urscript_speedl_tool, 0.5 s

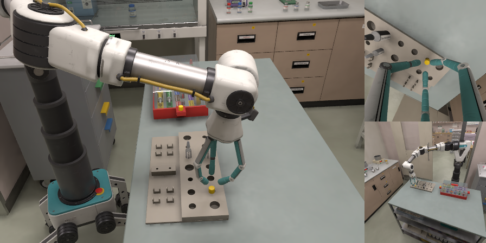R 55 561 565, -14 99 4, 6 5 -100, 27, tips 0 -19 200, 18 10 199, -18 10 199. Base. Camera 629, -2 57 82, 100 4 0

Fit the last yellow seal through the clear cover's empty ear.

speedl(in_tool([0.002, 0.001, 0.017, -0.42, -0.19, -0.20]), a=5)
rq_move(215)
set_thumb([0.000, 0.000, 0.000])
set_index([0.000, 0.000, 0.000])
set_middle([0.000, 0.000, 0.000])
set_base([0.000, 0.000, 0.000])
